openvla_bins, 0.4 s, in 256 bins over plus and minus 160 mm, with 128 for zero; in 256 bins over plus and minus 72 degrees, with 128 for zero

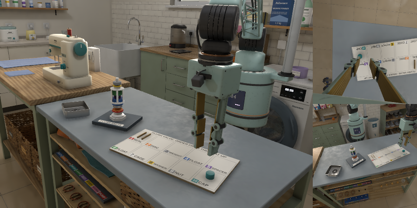R 146 114 786, -3 94 35, -63 -29 72, 41. Camera 477, 3 -94 -33

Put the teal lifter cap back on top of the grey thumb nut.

137 162 127 128 121 125 60
